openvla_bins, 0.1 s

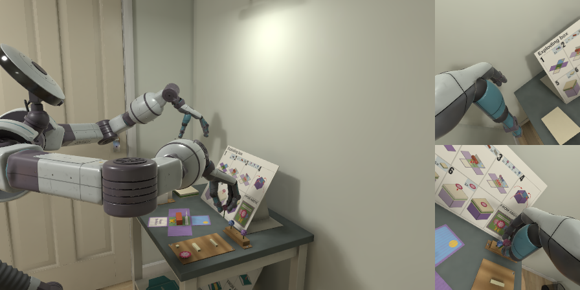R 27 236 1215, 6 99 15, 91 -12 39, 13, tips 21 41 153, 34 77 154, 9 73 154. L -129 -56 1706, -2 98 21, -93 6 -35, 119, tips 22 14 152, 30 -130 154, 6 -130 154. Base. Camera 1400, 2 -98 -21

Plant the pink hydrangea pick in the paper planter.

112 125 138 128 134 129 0 128 128 128 128 128 128 128 128 128 128 128 128 128 128 128 255 128 128 128 128 128 128 128 128 128 128 128 128
